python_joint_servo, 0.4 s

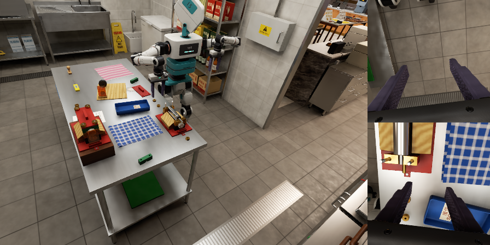R joints 86 65 -66 78 -96 110 15, 477 -479 208, -1 0 -100, -6 -100 0, 64. L joints 107 36 -81 112 111 -102 79, 372 125 266, 0 0 -100, -1 100 0, 80. Torso joints 397. Base. Camera 1606 -1069 1005, -62 47 -63, 54 84 10
right.servo_j([1.502, 1.132, -1.158, 1.354, -1.681, 1.921, 0.258])
right.gripper.move(0.064)
left.servo_j([1.873, 0.631, -1.407, 1.949, 1.937, -1.788, 1.387])
left.gripper.move(0.080)
torso.move(0.397)
base.move(0.000, 0.000, 0.000)

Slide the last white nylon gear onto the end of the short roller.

right.servo_j([1.468, 1.451, -1.135, 1.574, -1.580, 1.888, 0.220])
left.servo_j([1.875, 0.631, -1.407, 1.949, 1.938, -1.789, 1.388])
torso.move(0.396)
